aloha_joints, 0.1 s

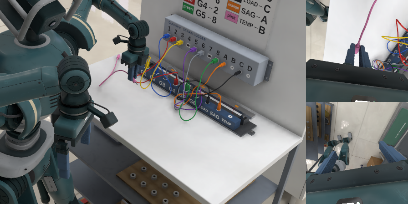R joints 7 123 20 109 -49 102 -153, 312 -366 412, 0 0 -100, 0 -100 0, 110. L joints 55 107 -59 139 95 -86 10, 237 390 170, -7 5 -100, 41 91 2, 12. Torso joints 485. Base. Camera 611 -1077 1090, -16 81 -56, 97 25 8
[0.963, 1.869, -1.022, 2.427, 1.650, -1.504, 0.177, 0.11, 0.127, 2.140, 0.352, 1.904, -0.860, 1.782, -2.663, 1.00, 0.485, 0.000, 0.000, 0.000]

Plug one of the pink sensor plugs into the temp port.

[0.939, 1.581, -0.925, 2.384, 1.584, -1.698, 0.158, 0.00, 0.126, 2.141, 0.352, 1.903, -0.860, 1.782, -2.664, 1.00, 0.485, 0.000, 0.000, 0.000]
